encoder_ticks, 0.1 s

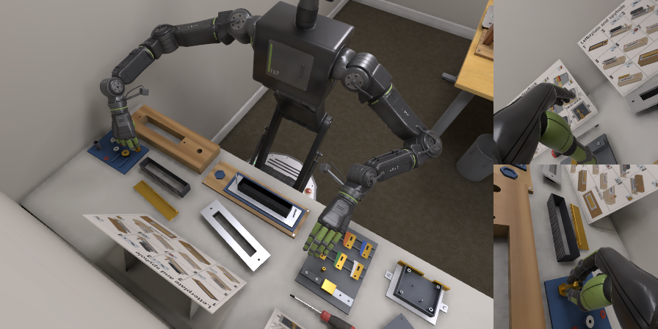R joints 47 65 -50 76 102 -62 -52, 506 -408 60, -1 -1 -100, 65 76 -1, 5, tips 15 35 124, 23 55 125, 6 57 125, -10 40 63, -21 39 57. L joints 2 61 -5 120 27 -42 38, 513 339 152, 50 -3 -86, -86 8 -50, 96, tips 15 12 123, 21 -106 124, 4 -106 125, -13 -107 122, -28 -104 102. Torso joints 466. Base. Camera 905 329 1007, -48 -29 -83, -54 84 3
2583,2788,1484,2908,3206,1347,1452,5,15,35,124,23,55,125,6,57,125,-10,40,63,-21,39,57,2065,2748,1986,3419,2361,1574,2478,96,15,12,123,21,-106,124,4,-106,125,-13,-107,122,-28,-104,102,466,0,0,2048

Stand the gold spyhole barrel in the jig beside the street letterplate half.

2600,2798,1486,2923,3205,1329,1469,0,16,46,121,23,50,123,6,50,122,-10,40,61,-20,39,55,2064,2746,1985,3418,2359,1575,2477,96,15,12,123,21,-106,124,4,-106,125,-13,-107,122,-28,-104,102,467,0,0,2048
